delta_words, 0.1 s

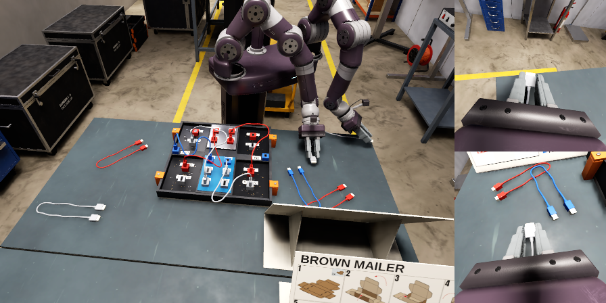R 347 802 819, 3 63 -77, -100 1 -3, 23. L 603 795 923, 72 59 -37, -41 -8 -91, 23. Base. Camera 837, 0 69 72, 100 0 0

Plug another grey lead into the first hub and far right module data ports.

R right 3 up 20 near 23 ccw 2 tipright 1 close 22 L left 7 up 13 near 23 cw 3 tipleft 9 close 10 B500500500
